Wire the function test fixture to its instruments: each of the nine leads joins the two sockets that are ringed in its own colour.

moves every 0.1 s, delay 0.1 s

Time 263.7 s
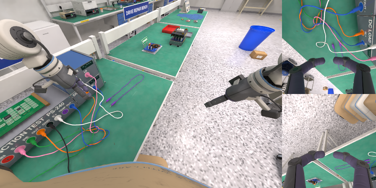C550 R570582301489596527408500462018t500482630i500517630e626516262 L446582314523595518438500578018t500518630i500483630e380521284

L491499497492492487500t500495500i500504500e477508476
L483499498490489484500t500495500i500504500e473511469
L476499500488488485500t500496500i500504500e476512470
L469500502487486485500t500497500i500504500
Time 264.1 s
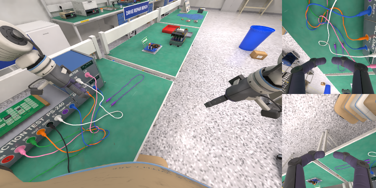C550 R570582301489596527408500462018t500482630i500517630e626516262 L443582313535593512432517571011t500513630i500486630e373524276

L464501504487484484500t500497500i500504500
L458501506487482483500t500497500i500504500
L453501508488481483500t500496500i500504500
L450501511491480483500t500496500i500504500
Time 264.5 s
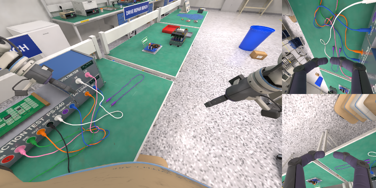C550 R570582301489596527408500462018t500482630i500517630e626516262 L428582315555583506425546549002t500510630i500491630e364532264

L448502514493479484500t500498500i500502500
L446503518496478487500t500496497i500507496
L447503521498478489500t500499498i500504498
L445505523500478492500t500499499
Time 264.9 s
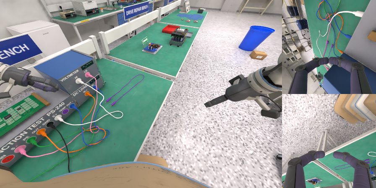C550 R570582301489596527408500462018t500482630i500517630e627516262 L407583322570569516429567520000t500507630i500493630e361539256

L446506524501480496500
L447508524501481500500
L449509524501482503500
L452510523501484507500e505493516
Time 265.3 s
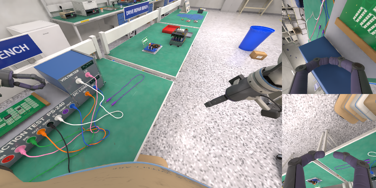C550 R570582301489596527408500462018t500482630i500517630e627516262 L383586332568563537432574500000t500507630i500494630e362539258

L457510522501486510500e508494517
L459509522500487512500e509494521
L465510520499490513500t500499499i500502499e511495525
L472509519498493513500e512494524
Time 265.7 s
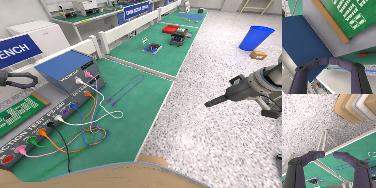C550 R571582301489596527408500462018t500482630i500517630e627516262 L363592342552569550426566485000t500507630i500494630e365537265

L479508519498495513500e512496523
L485505517498497512500e511496520
L491503513499498510500e510499515
L496501507499499506500e506499510
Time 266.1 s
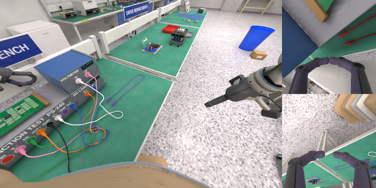C550 R571582301489596527408500462018t500482630i500517630e627516261 L352596349536578551418552478000t500507630i500494630e369535274

L500499502e503499505
Le502499502
L502498499
L501501497
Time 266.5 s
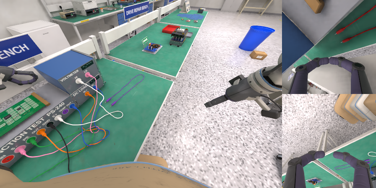C550 R570582301489596527408500462018t500482630i500517630e627516261 L351597351531580551415548477000t500507630i500494630e370535276

L498510490496501502500
L494520483493502503500
L493527482491504505500
L494528484491506507500
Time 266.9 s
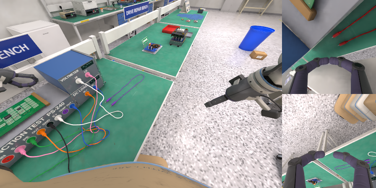C550 R570582301489596527408500462018t500482630i500517630e627516261 L349602348530583546414545475000t500507630i500494630e371536277

L495527487492508508500
L495525490495511508500
L496522494498513509500
L496520497501513508500
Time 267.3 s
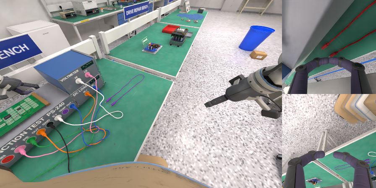C550 R570582301489596527408500462018t500482630i500517630e627516261 L346614342526591534407533482000t500507630i500494630e374541282

L498518500505510505500
L500516502509506501500
L501510506512503500500
L502505509514501501500
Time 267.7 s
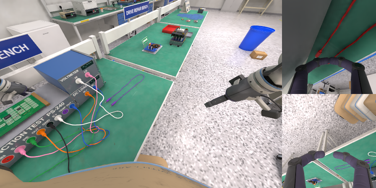C550 R570582301489596527408500462018t500482630i500517630e627516261 L345623343525590535404527498000t500507630i500494630e373545280

L503501511514499502500
L502499513514499504500
L502499513512499506500
L503500513511499507500
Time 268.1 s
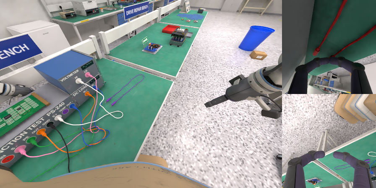C550 R571582301489596527408500462018t500482630i500517630e627516261 L346625348522583551403524503000t500507630i500494630e367547270

L503500511509500508500
L501500509508501509500
L501499504
L501498500502501502500
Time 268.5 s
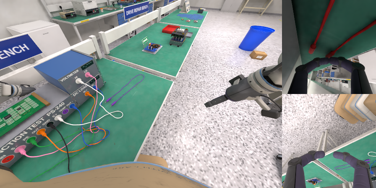C550 R571582301489596527408500462018t500482630i500517630e627516262 L346626354513577562401512506000t500507630i500494630e364548264

hold
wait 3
L502498499
hold
hold
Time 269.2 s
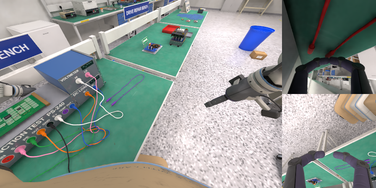C550 R570582301489596527408500462018t500482630i500517630e627516262 L346626354513576563401510507000t500507630i500494630e364548264

hold
Lt500500499i500501499
Lt500505500i500495500
Lt500510501i500489500
Lt500510501i500488501
hold
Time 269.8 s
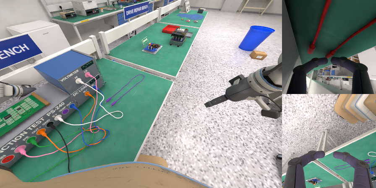C550 R571582301489596527408500462018t500482630i500517630e627516262 L346626354513576563401510507010t500515630i500488630e364548264

hold
hold
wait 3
L501498499500501502500
L501500500499504505500
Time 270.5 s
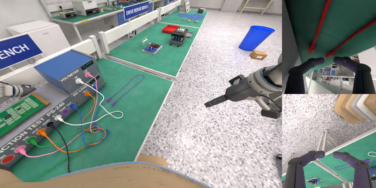C550 R571582301489596527408500462018t500482630i500517630e627516262 L346626354513576563401510507021t500519630i500481631e364548264

L501502500498506507500
L500504500498505507500
L500505499499504505500
L501506499
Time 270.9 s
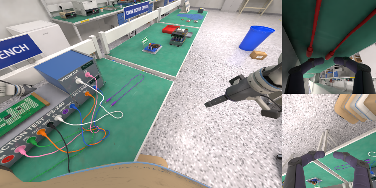C550 R571582301489596527408500462018t500482630i500517630e627516261 L346627355510579561401503513021t500519630i500481631e365548266

L501504498
hold
hold
hold
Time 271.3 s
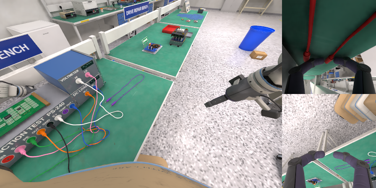C550 R570582301489596527408500462018t500482630i500517630e627516262 L346629355510579561401501515021t500519630i500481631e365549266

Lt500494500i500505500
hold
Lt500495500i500505500
L501499499t500497500i500505500
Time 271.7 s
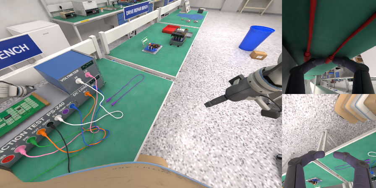C550 R570582301489596527408500462018t500482630i500517630e626516262 L346630355510579561401501515014t500514630i500484631e365549267

Lt500499498i500506497
Lt500492494i500516490
Lt500485489i500525481
Lt500488492i500520486
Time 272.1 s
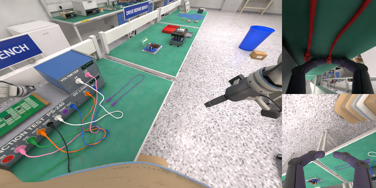C550 R570582301489596527408500462018t500482630i500517630e626516262 L346630355510579560401501515008t500513628i500488630e365549267

Lt500490495i500517490
Lt500493497i500513493
hold
hold
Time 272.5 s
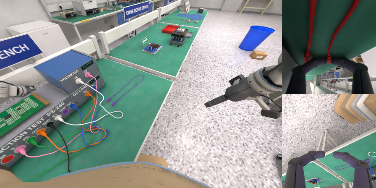C550 R570582301489596527408500462018t500482630i500517630e627516262 L346630355510579560401501515008t500512628i500488630e365549267

L501497499
L501495499
L501492499501497497500
L502487498502493492500
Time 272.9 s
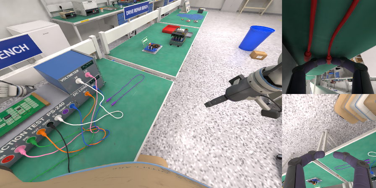C550 R570582301489596527408500462018t500482630i500517630e627516261 L346629355510579560401501515008t500512629i500488630e365549266

L502487495501492489500
L502490492498494489500
L500494489494497490500
L500495487491499491500
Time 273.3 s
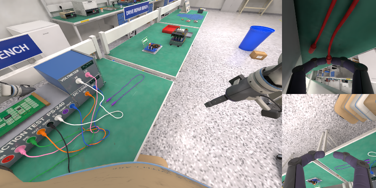C550 R571582301489596527408500462018t500482630i500517630e627516262 L346625353515578561401516505008t500512629i500488630e364548264

L500496485489501493500
L500496485488501494500t500492496i500515491
L500495485488501496500t500490495i500518489
L500494486487500498500t500488493i500520486
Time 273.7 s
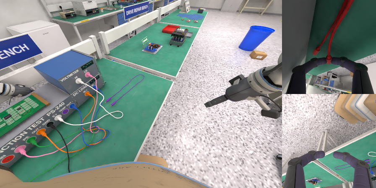C550 R571582301489596527408500462018t500482630i500517630e627516262 L346625346524584548404526502007t500512629i500488630e367547271

L501491488487499500500t500486491i500523483
L501485492487498501500t500485490i500525481
L503480495490495500500t500483488i500527478
L505477497494490496500
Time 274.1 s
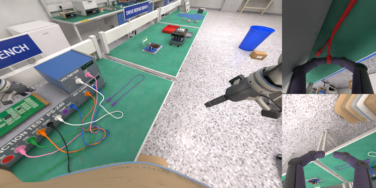C550 R571582301489596527408500462018t500482630i500517630e627516261 L345621342524591533404527495007t500512629i500488630e374545282

L506476498499487493500t500483489i500527479
L507474502502487492500t500485491i500525482e496488495
L508472506505489492500t500489494i500520487e494488492
L509470510507492492500t500492496i500516490e494489492
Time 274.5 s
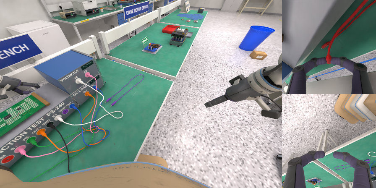C550 R570582301489596527408500462018t500482630i500517630e627516261 L347611343526589537409536478007t500511629i500488631e375540283

L509469512508494493500e495490491
L510467514509496495500e496491493
L507474510508498497500
L505486504
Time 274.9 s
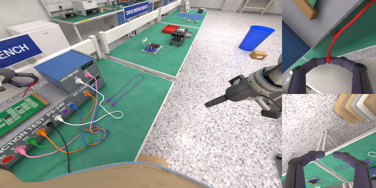C550 R570582301489596527408500462018t500482630i500517630e627516261 L350598350531581550415547476007t500512630i500488631e372536278

hold
hold
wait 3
L502498498
hold
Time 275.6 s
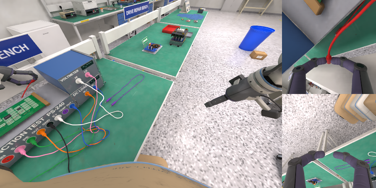C550 R570582301489596527408500462018t500482630i500517630e627516261 L351596350531580551415548477007t500512630i500488631e372535278

hold
L503489496496512516500
L504478495493524531500
L504462496496528533500t500491495i500517489
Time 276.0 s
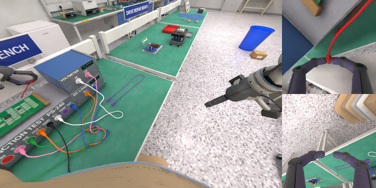C550 R571582301489596527408500462018t500482630i500517630e627516261 L351595350528584548410540481007t500512630i500488631e372533278

L502450497503526527500
L500441497512521516500t500489494i500520487
L499435496520517506500t500487492i500522484
L499433496527512498500t500486491i500525481
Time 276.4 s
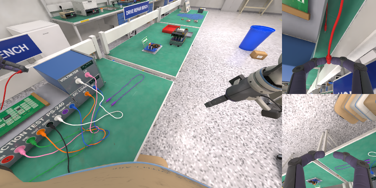C550 R570582301489596527408500462018t500482630i500517630e626516261 L350577349511588545401503516007t500512630i500488631e371522272

L499429497532510493500t500484489i500527478
L498429496533507490500t500482488i500529476
L498429494532505489500
L498428491531503488500
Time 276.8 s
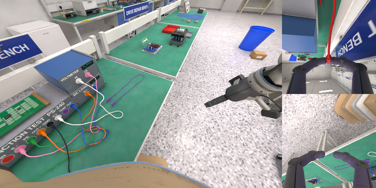C550 R570582301489596527408500461018t500482630i500517630e627516262 L350548349525561575405500531007t500511630i500488631e365523259

L498429488529502489500i500529475
L498429486526500491500
L498430486522499492500
L499430487519498494500
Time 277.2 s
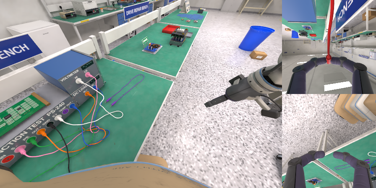C550 R571582301489596527408500462018t500482630i500517630e627516262 L349521346533526591406500534007t500511630i500488631e362527252

L499430488517497495500
L498430488515495495500
L498430489514493495500
L498430490513492496500
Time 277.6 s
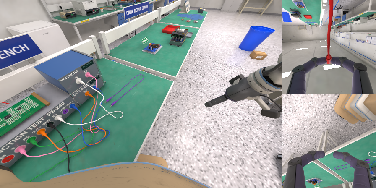C550 R571582301489596527408500462018t500482630i500517630e627516262 L348488341530496595405500530007t500511630i500488631e363522251

L499429491513491497500
L499429492513490498500
L499429492512488498500e515474506
L501428491512486499500e517473508
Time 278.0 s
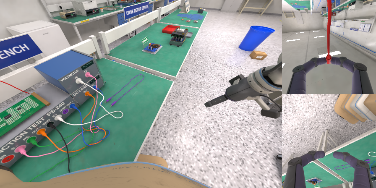C550 R571582301489596527408500462018t500482630i500517630e627516262 L346459338517478596402500518007t500511630i500488631e367512251

L503430491512484499500e516475509
L504431490511483500500e520475508
L506435489510482500500e522475510
L509441488509482501500e522478510
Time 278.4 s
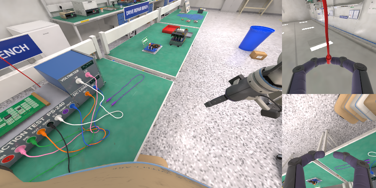C550 R571582301489596527408500462018t500482630i500517630e627516262 L346430334497462592400500497007t500511630i500488631e375500253

L511449489507482501500
L512458489505484500500
L513466489504486500500
L509480492502491500500
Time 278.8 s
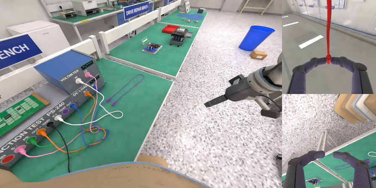C550 R570582301489596527408500462018t500482630i500517630e626516262 L349408330476453585404500473007t500511630i500488631e384490256

L504492496
L500498498t500484489i500528476
Lt500487492i500524482
Lt500491495i500519486
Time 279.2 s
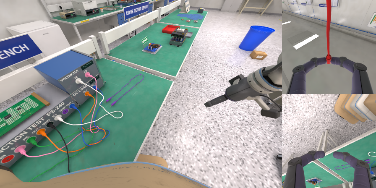C550 R570582301489596527408500462018t500482630i500517630e626516262 L351403328469452582406501466007t500511630i500488631e387488256

Lt500493497i500516489
L502498498t500493496
L505496496499498500500
L509493494499496500500
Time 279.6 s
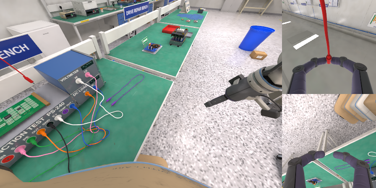C550 R570582301489596527408500462018t500482630i500517630e626516262 L351404328469452582406501466007t500512630i500488631e387488256

L514494491498498500500
L516497490498501499500e501500502
L519498487498504499500e499502503
L521500486499507500500e497503502
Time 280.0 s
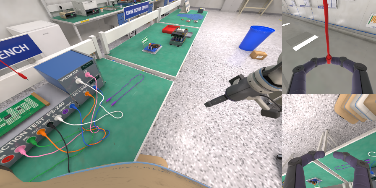C550 R570582301489596527408500462018t500482630i500517630e626516262 L356402326467454583407500464007t500512630i500488631e388487256

L525499484500510500500t500490495i500519487e497503501
L530499482501513500500t500488493i500521484e498502501
L534499480501515501500t500487492i500524481e499501500
L538499478502517501500t500485490i500526478
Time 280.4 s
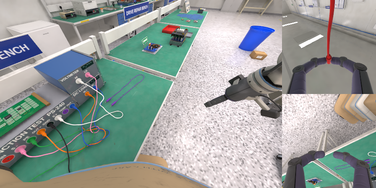C550 R570582301489596527408500462018t500482630i500517630e626516262 L366403320478454586403501476007t500512630i500488631e386489256

L543499477502518500500t500483489i500528476
L546499478501519500500t500482488i500529475
L552499478501522500500
L556498477501523501500i500529474
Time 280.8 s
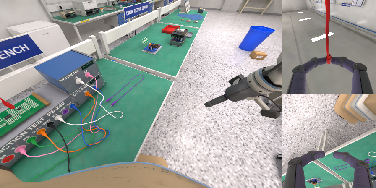C550 R570582301489596527408500462018t500482630i500517630e626516262 L383403311500452588400501501007t500511630i500488631e387488256

L559498478500523501500
L563498479499523501500
L564498481498522502500e513491501
L566497484497520502500e514491501
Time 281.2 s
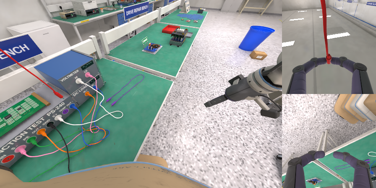C550 R570582301489596527408500462018t500482630i500517630e626516262 L408403302528451583405501532007t500511630i500488631e390486256

L566498488497518502500e513492501
L565499492496516503500e515492502
L565499499496513503500e520491506
L564498504496510503500
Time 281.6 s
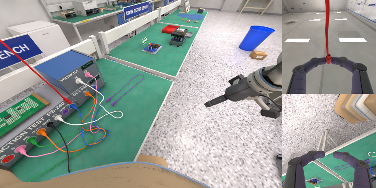C550 R570582301489596527408500462018t500482630i500517630e626516262 L436402297550456575417500555007t500511630i500488631e396482257

L563498510497508503500t500484489i500528476
L560498514498506502500t500487492i500524481
L556499517499505501500t500491495i500519486
L553499518t500493496i500516488
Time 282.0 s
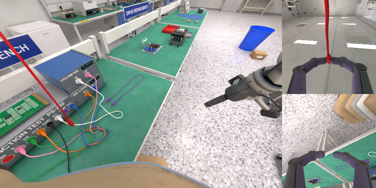C550 R570582301489596527408500462018t500482630i500517630e626516262 L462402301560462571424500565007t500511630i500488631e407478261

L548499519501502499500t500492495i500518487
L544500520502501499500t500492496i500517488
L539502520502501499500t500490495i500519486
L534505520502501498500t500488494i500521484
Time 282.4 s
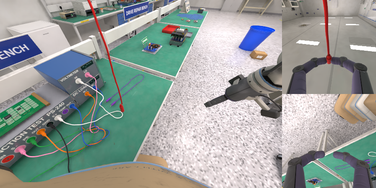C550 R570582301489596527408500462018t500482630i500517630e626516262 L483402310562462568426500567007t500512630i500488631e419477267

L530509520t500487492i500524481
L525513520500501500500i500523482
L521519519499501502500t500491495i500518487
L518525517498501503500t500493496i500516488
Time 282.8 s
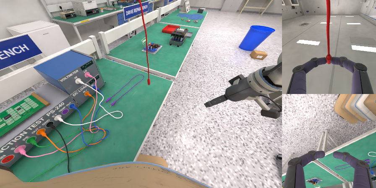C550 R570582301489596527408500462018t500482630i500517630e626516262 L497406319562460567427501568007t500512630i500488631e425480274

L514531515496502504500
L511535513494503505500
L507539510493503507500t500491496i500517488
L504542506493503508500t500489494i500520485
